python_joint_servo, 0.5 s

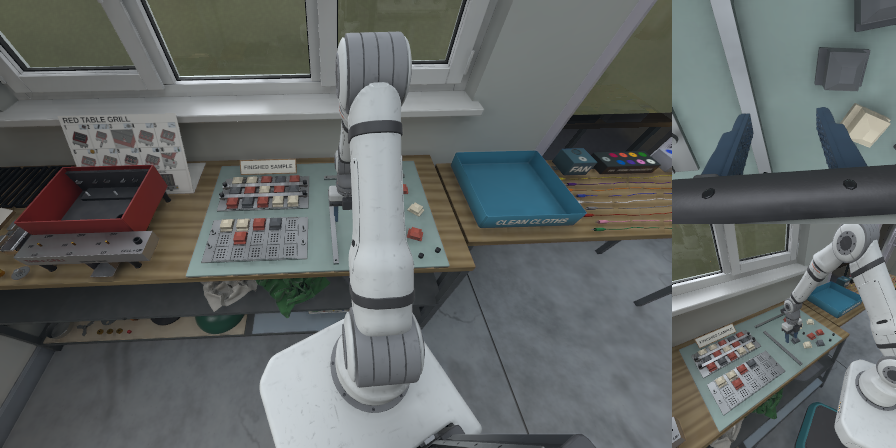R joints 23 40 114 1 32 2, 491 -179 88, -7 4 -100, -43 -90 0, 53. Torso joints 549. Base. Head -27 52. Camera -9 116 793, 55 -28 -79, -46 -89 0
arm.servo_j([0.397, 0.690, 1.982, 0.014, 0.551, 0.038])
arm.gripper.move(0.053)
torso.move(0.549)
base.move(0.000, 0.000, 0.000)
head.move(-0.473, 0.908)

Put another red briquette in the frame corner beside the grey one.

arm.servo_j([0.661, 0.690, 2.034, -0.011, 0.440, -0.191])
